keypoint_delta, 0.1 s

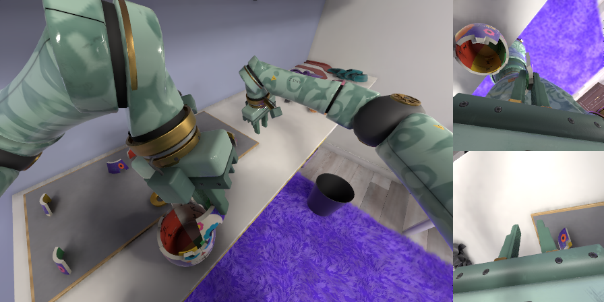R 128 347 485, 24 95 20, -72 31 -62, 30. L -16 230 118, 34 94 -9, 91 -35 -23, 11. Base. Camera 459, 0 70 72, 100 0 0

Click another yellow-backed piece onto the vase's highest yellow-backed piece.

R500500500 L500500500490504503510496498 B505472563
